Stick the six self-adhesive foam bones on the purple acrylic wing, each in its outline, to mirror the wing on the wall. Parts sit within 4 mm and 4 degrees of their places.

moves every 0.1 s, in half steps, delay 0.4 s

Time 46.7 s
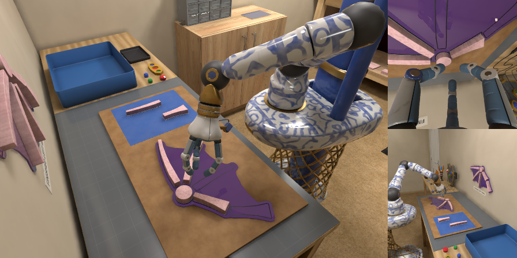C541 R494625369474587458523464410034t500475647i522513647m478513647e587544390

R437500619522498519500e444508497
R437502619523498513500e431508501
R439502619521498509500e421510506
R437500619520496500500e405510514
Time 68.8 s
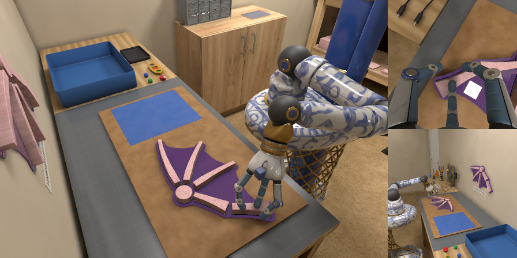C541 R533635340474585453447528580054t500465647i530517647m469518647e627603385

R522414551499498494500t500482499i516509499m491505499e503436506
R521422555501498494500t500484500i516510500m488507500e503448506
R517440540501498494500t500482500i517510500m486508500
R509460523t500489501i513507500m488507500
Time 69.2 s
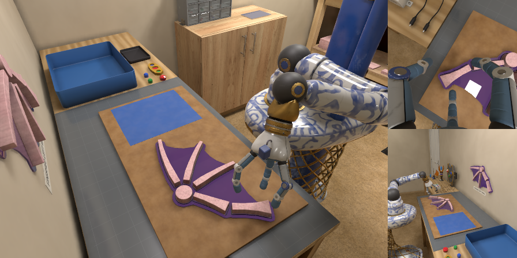C541 R535618344476585453448530580099t500443647i548528647m448530647e627592384

R503480508t500494501
Rt500495499
Rt500497499
hold
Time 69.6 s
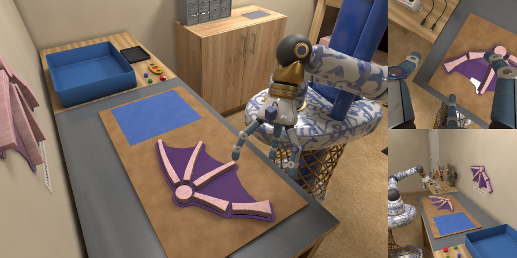C541 R539605353479585452448532579142t500421647i569540647m432539647e627583386

hold
hold
hold
hold
